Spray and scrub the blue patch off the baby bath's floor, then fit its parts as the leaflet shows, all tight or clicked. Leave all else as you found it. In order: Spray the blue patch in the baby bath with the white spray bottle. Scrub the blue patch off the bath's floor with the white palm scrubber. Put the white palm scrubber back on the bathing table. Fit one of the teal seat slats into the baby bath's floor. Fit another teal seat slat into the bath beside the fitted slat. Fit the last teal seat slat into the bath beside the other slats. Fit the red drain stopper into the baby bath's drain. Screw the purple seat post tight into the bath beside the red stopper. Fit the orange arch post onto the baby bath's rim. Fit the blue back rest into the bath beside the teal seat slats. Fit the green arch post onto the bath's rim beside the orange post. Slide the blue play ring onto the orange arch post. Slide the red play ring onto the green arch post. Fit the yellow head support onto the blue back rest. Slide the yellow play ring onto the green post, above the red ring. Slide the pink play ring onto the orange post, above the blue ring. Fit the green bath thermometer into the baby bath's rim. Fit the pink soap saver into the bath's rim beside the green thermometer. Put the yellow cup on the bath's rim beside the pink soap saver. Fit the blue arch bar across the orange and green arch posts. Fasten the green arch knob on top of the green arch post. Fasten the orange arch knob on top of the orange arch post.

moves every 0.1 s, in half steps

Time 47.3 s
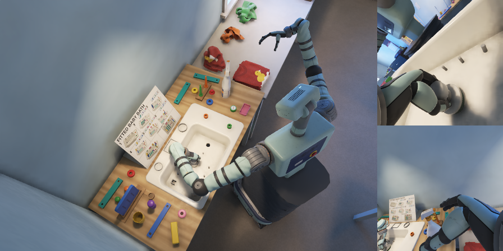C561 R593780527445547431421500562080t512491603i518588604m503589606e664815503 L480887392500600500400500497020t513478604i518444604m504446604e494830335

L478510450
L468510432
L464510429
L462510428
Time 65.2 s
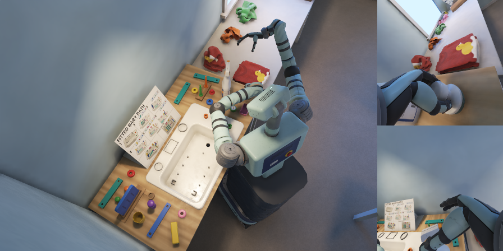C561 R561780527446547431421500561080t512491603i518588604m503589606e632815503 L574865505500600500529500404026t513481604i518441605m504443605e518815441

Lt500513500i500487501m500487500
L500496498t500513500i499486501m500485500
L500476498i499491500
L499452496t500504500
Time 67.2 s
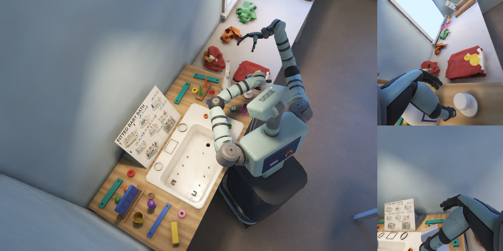C561 R561780527446547431421500561080t512491603i518588604m503589606e632815503 L573841505500600500529500404055t513494604i518427605m504427605e517802442

B494503500
B482508500
B469513500
B463516500
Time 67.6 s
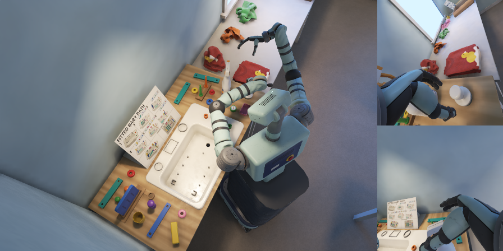C561 R562780521446547430421500561080t512491603i518588604m503589606e634815495 L574841498500600499529499404055t513494604i518427605m504427605e518802434

B467515499
B478510499
hold
hold
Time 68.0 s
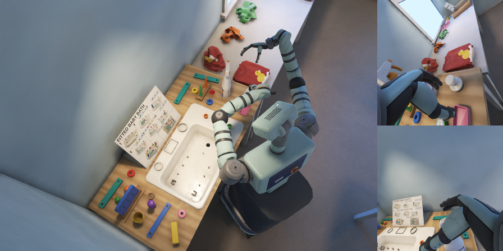C561 R564778506446548431421499561080t512491603i518588604m503589606e635815484 L577840484500600501529501404055t513494604i518427605m504427605e520802423

hold
hold
hold
hold
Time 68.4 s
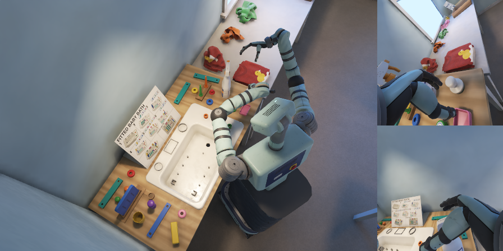C561 R564779508446547431421500561080t512491603i518588604m503589606e635815485 L576840486500600500529500404055t513494604i518427605m504427605e519802424

hold
hold
hold
hold
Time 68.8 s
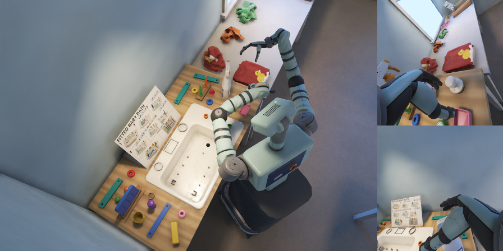C561 R564780509446547431421500561080t512491603i518588604m503589606e635815485 L576841487500600500529500404055t513494604i518427605m504427605e519802423

hold
hold
hold
hold
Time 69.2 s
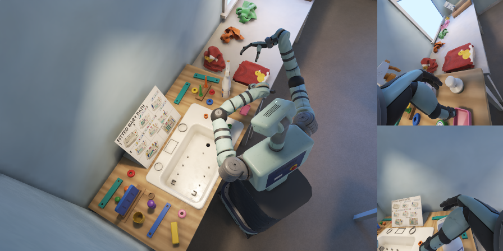C561 R564780508446547431421500561080t512491603i518588604m503589606e635815485 L576840486500600500529500404055t513494604i518427605m504427605e519802423

hold
hold
hold
hold
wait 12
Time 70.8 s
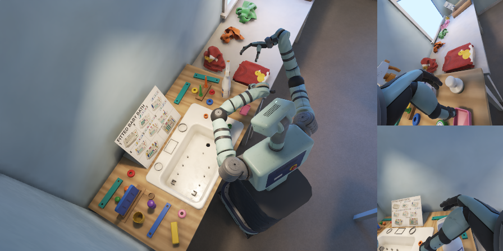C561 R564780509446547431421500561080t512491603i518588604m503589606e635815485 L576841486500600500529500404055t513494604i518427605m504427605e519802423

L483480486500498502500t500499500i500501500m499501500
L465456474499496504500
L450440465499494506500
L437434458497492505500m500501500
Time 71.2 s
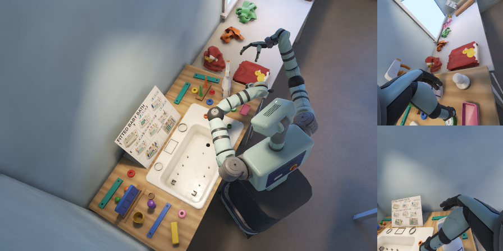C561 R564780509446547431421500561080t512491603i518588604m503589606e635815485 L571834483498600500530500405053t513493604i518428605m503428605e513796422

L428438452496490507500
L423448449496490507500
L416460445494490507500
L412470442494490507500
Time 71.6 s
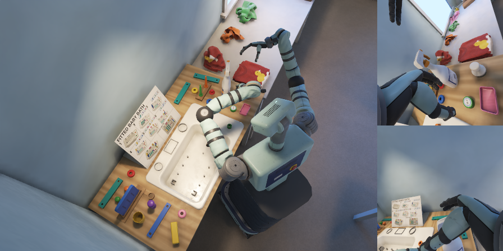C561 R564780509446547431421500561080t512491603i518588604m503589606e635815485 L555821473494600498537500407053t513493604i518428605m503428605e498785415

L411484440494492507500e430474452
L409494440494492507500e429486448
L409498440494492507500e433488443
L409500440492490507500e437490440
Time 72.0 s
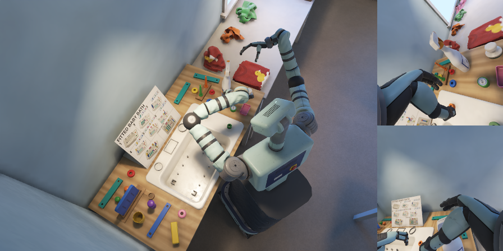C561 R564780509446547431421500561080t512491603i518588604m503589606e635815484 L532818459489599494543499410053t513493604i518428605m503428605e482780403

L409502440492490507500e437496433
L407504439494492507500e442498428
L408500441494492507500e445498423
L409502440494492507500e452502420
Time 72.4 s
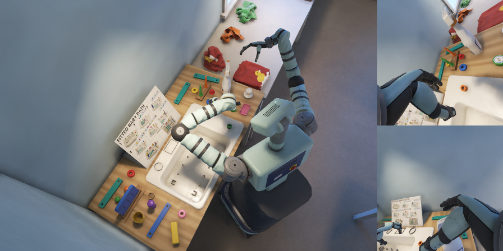C561 R564780509446547431421500561080t512491603i518588604m503589606e635815485 L512818446485598489549498413053t513493604i518428605m503428605e469780387

L409502440494490507500e456506417
L409502440494490507500e461510416
L409502440494492507500e466514411
L409502440494492507500e473514408
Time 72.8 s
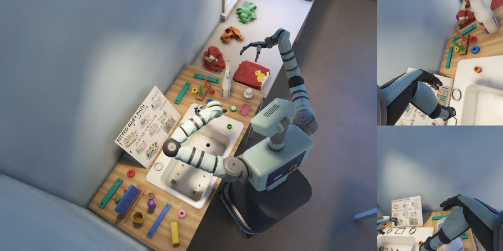C561 R564780508446547431421500561080t512491603i518588604m503589606e635815484 L494818435481597485554497416053t513493604i518428605m503428605e460782367

L409502440494492507500e482512410
L411502440494492507500
L412502442494490507500
L410502442494490507500
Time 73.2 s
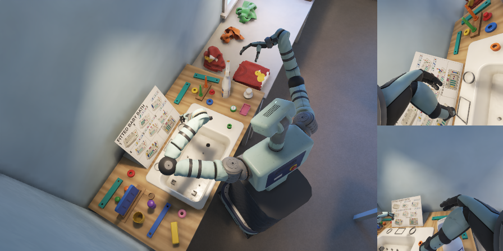C561 R564780508446547431421500561080t512491603i518588604m503589606e635815484 L471818420478595480560497420053t513493604i518428605m503428605e457784346

L410502442494492507500
L412502442496492507500
L414502443497492505500
L414502443495492505500
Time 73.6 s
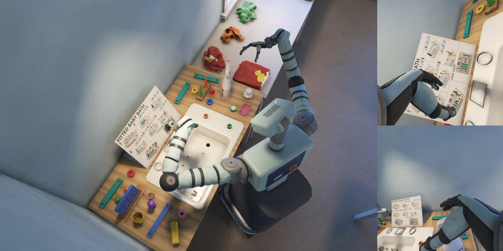C561 R564780508446547431421500561080t512491603i518588604m503589606e635815484 L451818407475594475565497424053t513493604i518428605m503428605e460782327

L412502442494492507500
L412502442496492507500
L412502442496492507500
L412500442496492507500
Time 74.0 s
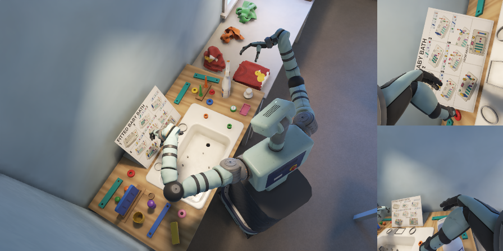C561 R563780508446547431421500561080t512491603i518588604m503589606e635815484 L431819395473591470569497428053t513493604i518428605m503428605e466778316

L412502442494492507500
L414502443494492507500
L414502443496492507500
L414502443496492507500
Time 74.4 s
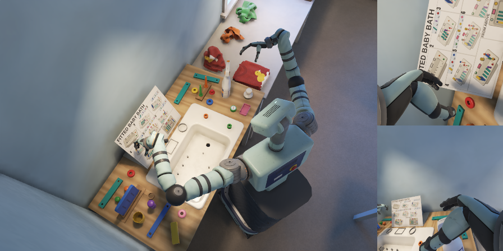C561 R563780508446547431421500561080t512491603i518588604m503589606e635815484 L410819382471589465574498433053t513493604i518428605m503428605e469776312

L412506442494492507500
L414512445496492507500
L418526446496492507500
L423542449494490507500
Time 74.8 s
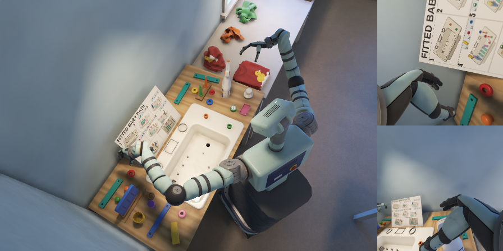C561 R563780508446547431421500562080t512491603i518588604m503589606e635815484 L390821369469586460578499437053t513493604i518428605m503428605e468778313

L430560456492490507500
L439574462494492507500
L449586469495492505500
L458596475495492505500
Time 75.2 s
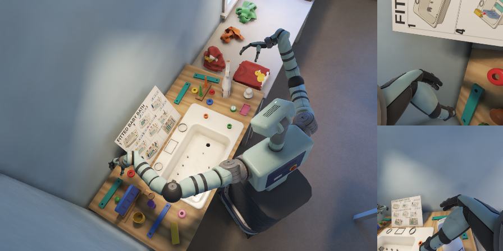C561 R563780508446548431421500562080t512491603i518588604m503589606e635815484 L377834360468583455582500442053t513493604i518428605m503428605e463785318

L464600478495492505500
L467600481495492505500e478554538
L473590484495492505500e479550541
L479570491495494503500
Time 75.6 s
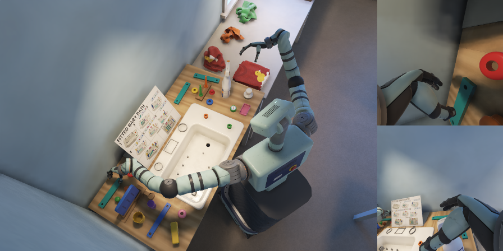C561 R563780508446548431421500562080t512491603i518588604m503589606e635816485 L368855354469580449585500448053t513493604i518428605m503428605e458796325

L491540496
hold
L506502501
hold
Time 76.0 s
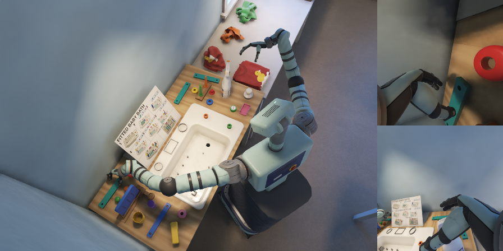C561 R563779508446548431421500561080t512491603i518588604m503589606e635815485 L365862353469579447586500449053t513493604i518428605m503428605e457799328

hold
hold
hold
hold
